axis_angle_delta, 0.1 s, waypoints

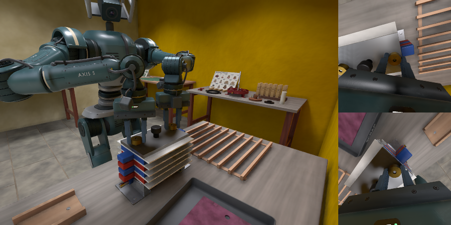R 473 -231 175, -1 1 -100, -63 -78 0, 32. L 488 -77 174, 0 1 -100, 53 85 0, 33. Base. Camera 828 -519 406, -59 74 -31, 78 63 2

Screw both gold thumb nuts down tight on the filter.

right position: 0.0 0.0 0.0; rotation: -0.08 0.04 -1.00 10.9; gripper: 2.3
left position: 0.0 0.0 0.0; rotation: -0.10 -0.01 -0.99 11.1; gripper: 2.3
base: 0.0 0.0 0.0
